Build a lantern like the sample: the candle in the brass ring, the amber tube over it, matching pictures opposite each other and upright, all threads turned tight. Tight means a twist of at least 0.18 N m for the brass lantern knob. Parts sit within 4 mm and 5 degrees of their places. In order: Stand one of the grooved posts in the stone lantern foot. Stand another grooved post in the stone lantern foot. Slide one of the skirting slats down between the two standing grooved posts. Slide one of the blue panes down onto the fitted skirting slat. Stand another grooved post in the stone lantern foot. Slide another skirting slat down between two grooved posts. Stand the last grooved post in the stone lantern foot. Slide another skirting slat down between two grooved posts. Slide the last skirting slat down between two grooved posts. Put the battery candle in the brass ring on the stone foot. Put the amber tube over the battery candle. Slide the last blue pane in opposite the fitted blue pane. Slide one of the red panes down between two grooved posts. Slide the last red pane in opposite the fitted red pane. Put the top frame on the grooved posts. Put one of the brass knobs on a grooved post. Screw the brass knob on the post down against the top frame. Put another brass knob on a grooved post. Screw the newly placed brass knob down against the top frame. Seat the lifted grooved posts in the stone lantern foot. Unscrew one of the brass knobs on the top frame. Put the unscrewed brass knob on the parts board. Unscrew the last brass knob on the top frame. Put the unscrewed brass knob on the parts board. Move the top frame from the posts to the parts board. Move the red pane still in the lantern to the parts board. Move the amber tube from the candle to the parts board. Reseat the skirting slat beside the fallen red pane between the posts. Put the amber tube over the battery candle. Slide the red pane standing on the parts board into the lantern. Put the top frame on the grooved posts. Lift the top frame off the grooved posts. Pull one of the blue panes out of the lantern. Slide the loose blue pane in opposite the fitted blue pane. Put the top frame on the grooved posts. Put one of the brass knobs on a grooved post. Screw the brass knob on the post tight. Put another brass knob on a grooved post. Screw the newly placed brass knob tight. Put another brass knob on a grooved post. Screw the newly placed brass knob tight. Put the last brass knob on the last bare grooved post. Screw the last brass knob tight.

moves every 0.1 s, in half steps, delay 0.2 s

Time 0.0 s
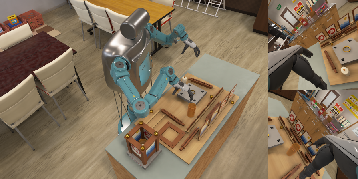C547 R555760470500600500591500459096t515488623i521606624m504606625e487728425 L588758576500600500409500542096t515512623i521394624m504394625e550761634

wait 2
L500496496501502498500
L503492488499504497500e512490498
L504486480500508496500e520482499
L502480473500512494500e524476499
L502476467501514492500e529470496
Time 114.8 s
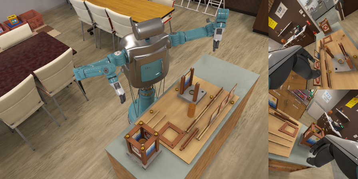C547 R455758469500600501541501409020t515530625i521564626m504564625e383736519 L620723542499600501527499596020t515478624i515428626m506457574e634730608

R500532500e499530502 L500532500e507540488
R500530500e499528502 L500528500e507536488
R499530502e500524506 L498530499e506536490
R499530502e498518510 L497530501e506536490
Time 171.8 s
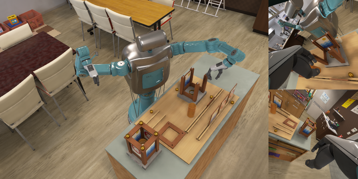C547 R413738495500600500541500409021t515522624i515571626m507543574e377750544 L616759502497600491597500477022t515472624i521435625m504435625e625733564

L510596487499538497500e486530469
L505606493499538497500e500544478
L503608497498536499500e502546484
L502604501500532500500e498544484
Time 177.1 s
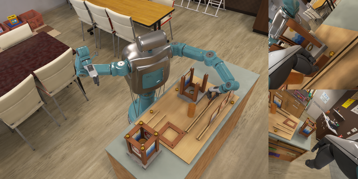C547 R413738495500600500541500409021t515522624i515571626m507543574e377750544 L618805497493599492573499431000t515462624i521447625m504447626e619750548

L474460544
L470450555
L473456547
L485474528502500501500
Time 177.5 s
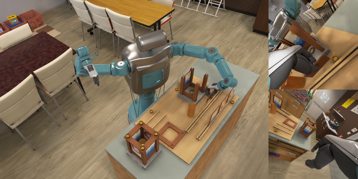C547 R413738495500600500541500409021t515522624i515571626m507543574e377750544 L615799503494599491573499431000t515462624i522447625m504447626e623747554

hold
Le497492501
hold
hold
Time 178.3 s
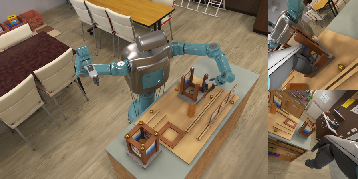C547 R413738495500600500541500409021t515522624i515571626m507543574e377750544 L612794508494599492572499431000t515462624i521446625m504447626e627743561

R499462504e495456519 L501462503498500499500e491500501
R497454501e494446515 L499452502e487486499
R500446500e496438511 L499444502e484466498
R500444500e495440507 L500446500e482450497
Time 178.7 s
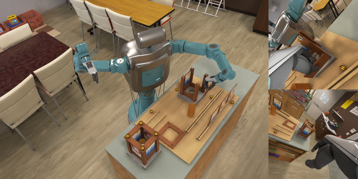C547 R413731496501600499541499409021t515522624i515571626m507543574e376743548 L612787509494599491573498431000t516462624i521446625m504447625e627745562

R500448500e495444507 L500450500e482444497
R500454500e494450509 L500454500e482444497
R500456500e494452509 L498456499e482446497
R500458500e495452507 L498458499e482446497
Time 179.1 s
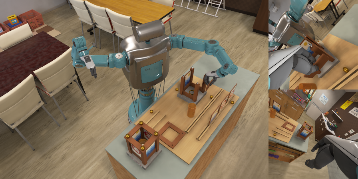C547 R413719496501600499541499409021t515522624i515571626m507543574e375730549 L612775509494599491573499431000t516462624i521446625m504447625e623735561

R501458498e495452507 L500458500e482446497
R501454498e496448505 L500454500e482444497
R500454500e496450505 L500454500e480444496
R500454500e497450503 L501454498e481444495
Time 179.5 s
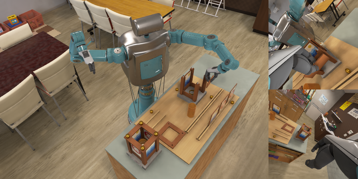C547 R413710496501600500541499409021t515522624i515571626m507543574e374720551 L612766509494599491572499431000t516462624i521446625m504447625e619723561

R501456498e497452503 L503458499e481448495
R501456498e497452503 L500458500e481450495
R500456500e496450505 L500458500e479448494
R500456500e498450506 L500456500e478446491
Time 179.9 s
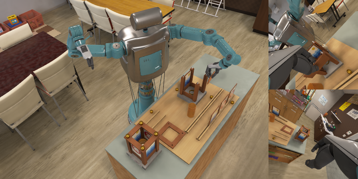C547 R413700496501600499541499409021t515522624i515571626m507543574e373709552 L612756508494599491573499431000t516462624i521446625m504447625e615712560

R501458498e498452506 L500458500e478448491
R501464496e497454507 L501464498e478454491
R501472498e496460511 L501474498e478460489
R500484500e498472510 L500484500e486472492
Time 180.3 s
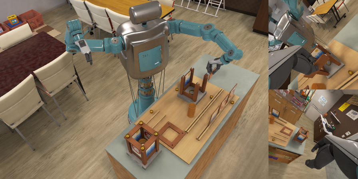C547 R413691495501600499541499409021t515522624i515571626m507543574e373699553 L612747508494599491572499431000t516462624i521446625m504447625e611701559

R501494498500500500500e500486504 L500494500501500498500
hold
hold
hold
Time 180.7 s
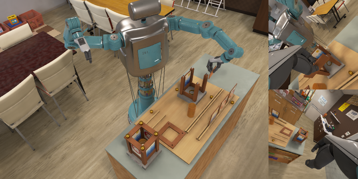C547 R413688495500600500541500409021t515522624i515571626m507543574e372693555 L612745508494599492572498431000t516462624i521446625m504447625e608695557

hold
L471512512502506501500
L446528524503514499500
L437538529503514499500
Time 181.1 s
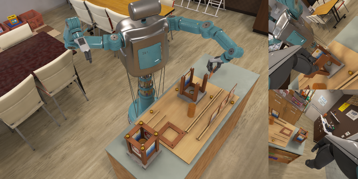C547 R413688495500600500541500409021t515522624i515571626m507543574e372693554 L612745508494600492572498431000t516462624i521446625m504447625e608695557

L447544524503512499500
L466548515
L484546507500504500500e504516500
L494528504e501504498
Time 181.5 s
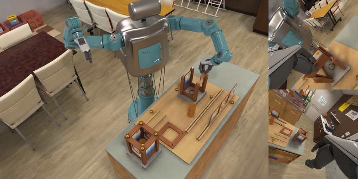C547 R413688495501600500541499409021t515522624i515571626m507543574e372693554 L600754514495600495565499424000t516462624i521446625m504447625e613694563

L497510501
hold
hold
hold
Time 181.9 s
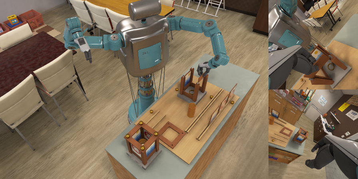C547 R413688495500600500541499409021t515522624i515571626m507543574e372693554 L599759515495600494564499423000t516462624i521446625m504447625e614696564

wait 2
L502500501500498500500
hold
L503504499
L501506498t499488495i499506498
L500504500
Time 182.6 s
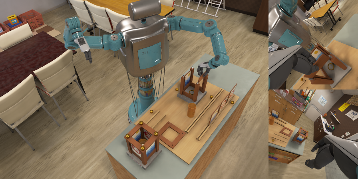C547 R413688495500600500541499409021t515522624i515571626m507543574e372693554 L599759515495600494565499424000t516462624i521446625m504447625e614696564

hold
hold
hold
hold
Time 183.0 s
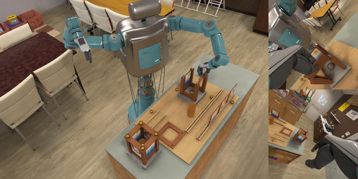C547 R413688495500600500541499409021t515522624i515571626m507543574e372693554 L599760514495600494565499424000t515461624i521445626m504448625e614697563

L501498498506504502500
L501496498509506504500
R500500500 L498500499507504503500
L500504500
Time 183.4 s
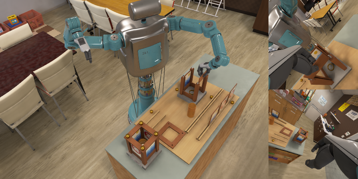C547 R413688495500600500541499409021t515522624i515571626m507543574e372693554 L599760514494600497564502423000t515461624i521445626m504448625e613697563

hold
hold
hold
hold
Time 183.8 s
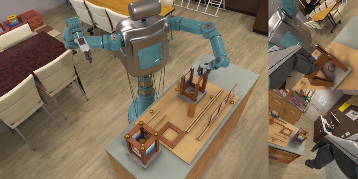C547 R413688495500600500541499409021t515522624i515571626m507543574e372693554 L599760514493600499563504422000t515461624i521445626m504448625e611698561

Li500507497
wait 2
L500496500501502503500
L500494500503504503500
L500500500
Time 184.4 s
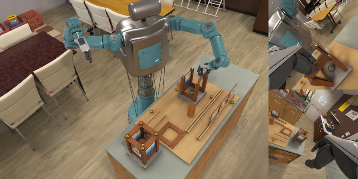C547 R413688495500600500541499409021t515522624i515571626m507543574e372693554 L599760514493600499563504422000t515462624i521446625m504448625e611698561

L501504498
L500504500
hold
hold
